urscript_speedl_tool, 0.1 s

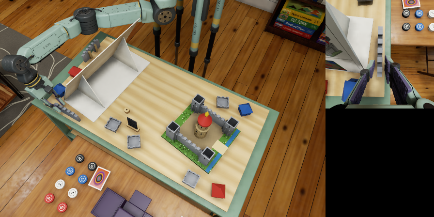R -461 918 516, 30 94 -17, -49 0 -87, 25. Base. Camera 985, 0 88 48, 100 0 0

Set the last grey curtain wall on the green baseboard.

speedl(in_tool([-0.008, 0.004, 0.002, 0.00, 0.00, 0.00]), a=5)
rq_move(254)
set_base([0.000, 0.000, 0.00])
